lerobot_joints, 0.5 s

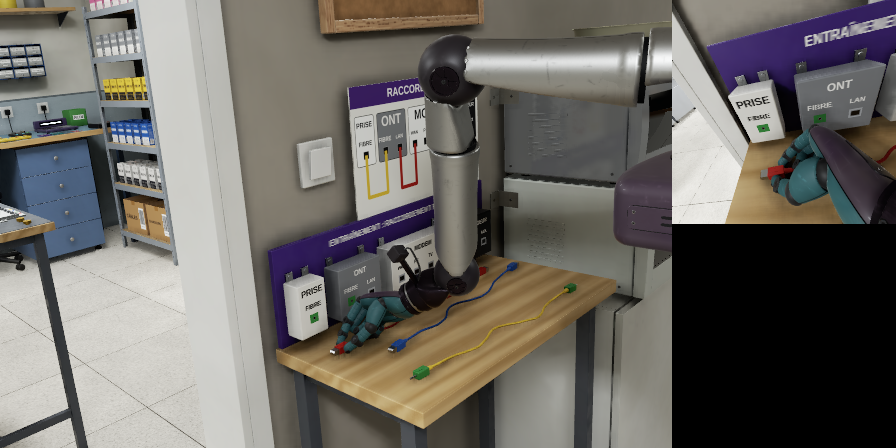R joints -21 87 -14 89 -15 -56 79, 605 177 13, 24 70 -67, 95 -32 0, 6, tips 16 31 124, 16 60 126, 6 44 74, -10 40 66, -21 39 60. Torso joints 843. Base. Camera -172 893 522, 71 -65 -26, -69 -72 -8
{"j1.pos": -21.2, "j2.pos": 86.6, "j3.pos": -14.2, "j4.pos": 88.6, "j5.pos": -14.9, "j6.pos": -55.5, "j7.pos": 79.1, "grip.pos": 6, "thumb_x.pos": 15.7, "thumb_y.pos": 31.1, "thumb_z.pos": 124.2, "index_x.pos": 15.9, "index_y.pos": 60.2, "index_z.pos": 125.7, "middle_x.pos": 6.1, "middle_y.pos": 43.7, "middle_z.pos": 74.2, "ring_x.pos": -10.1, "ring_y.pos": 40.2, "ring_z.pos": 66.2, "little_x.pos": -21.4, "little_y.pos": 39.3, "little_z.pos": 59.6, "t1.pos": 843.4, "forward.pos": 0.0, "left.pos": 0.0, "turn_left.pos": 0.0}

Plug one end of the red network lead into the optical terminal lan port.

{"j1.pos": -21.2, "j2.pos": 86.6, "j3.pos": -14.1, "j4.pos": 88.5, "j5.pos": -14.8, "j6.pos": -55.5, "j7.pos": 79.0, "grip.pos": 0, "thumb_x.pos": 16.8, "thumb_y.pos": 49.0, "thumb_z.pos": 118.1, "index_x.pos": 19.1, "index_y.pos": 40.6, "index_z.pos": 118.7, "middle_x.pos": 6.1, "middle_y.pos": 43.7, "middle_z.pos": 71.2, "ring_x.pos": -10.1, "ring_y.pos": 40.2, "ring_z.pos": 63.2, "little_x.pos": -20.5, "little_y.pos": 39.3, "little_z.pos": 56.5, "t1.pos": 843.3, "forward.pos": 0.0, "left.pos": 0.0, "turn_left.pos": 0.0}
